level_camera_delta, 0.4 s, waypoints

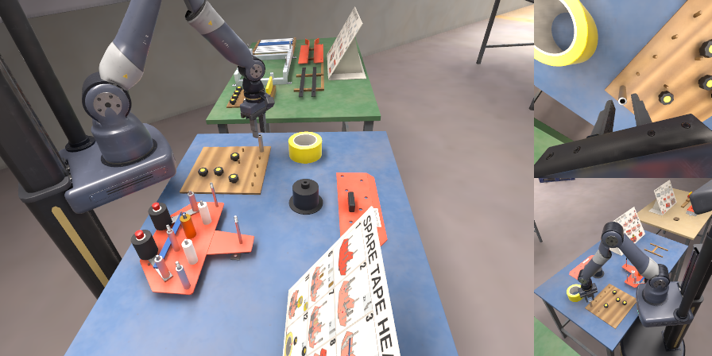R -78 542 979, 0 100 0, -61 0 -79, 31. Base. Camera 625, -6 61 79, 100 9 0

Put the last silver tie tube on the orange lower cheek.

R500530501500500500500 B500500500
